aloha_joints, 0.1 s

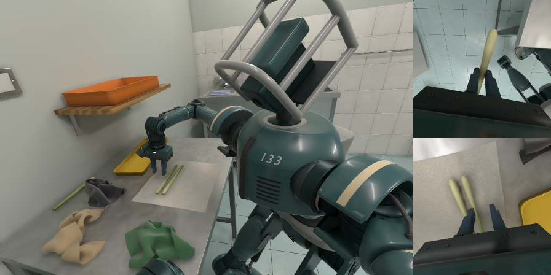R joints 70 92 -62 133 88 -94 -8, 321 -374 880, 12 -9 -99, 74 -65 15, 33. L joints 85 53 -72 114 94 -105 12, 408 219 906, 0 0 -100, -76 -65 0, 15. Torso joints 272. Base. Camera 382 339 1330, -34 -84 -42, -90 42 -10
[1.491, 0.922, -1.249, 1.996, 1.633, -1.824, 0.206, 0.13, 1.225, 1.607, -1.074, 2.325, 1.536, -1.638, -0.135, 0.30, 0.272, 0.000, 0.000, 0.000]

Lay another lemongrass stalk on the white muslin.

[1.491, 0.922, -1.249, 1.996, 1.633, -1.825, 0.207, 0.09, 1.225, 1.598, -1.067, 2.348, 1.445, -1.642, -0.113, 0.30, 0.272, 0.000, 0.000, 0.000]
